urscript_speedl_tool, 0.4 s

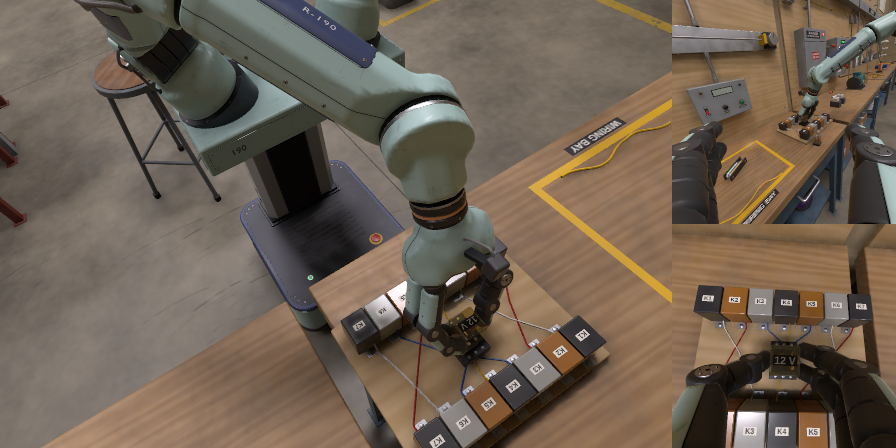R 98 543 209, 19 91 -37, -87 -2 -49, 28, tips 0 -25 176, 15 25 178, -15 25 178. L 317 309 707, -21 15 -97, -97 9 22, 152, tips 0 92 177, 15 -91 178, -15 -91 178. Camera 1513, -11 81 58, 99 13 0

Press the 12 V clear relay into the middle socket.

speedl(in_tool([-0.019, -0.001, 0.041, 0.00, 0.00, 0.00]), a=5) # right
rq_move(233) # right
set_thumb([0.000, 0.003, -0.003]) # right
set_index([0.000, 0.000, 0.000]) # right
set_middle([0.000, 0.000, 0.000]) # right
speedl(in_tool([0.000, 0.000, 0.000, 0.00, 0.00, 0.00]), a=5) # left
rq_move(0) # left
set_thumb([0.000, 0.000, 0.000]) # left
set_index([0.000, 0.000, 0.000]) # left
set_middle([0.000, 0.000, 0.000]) # left
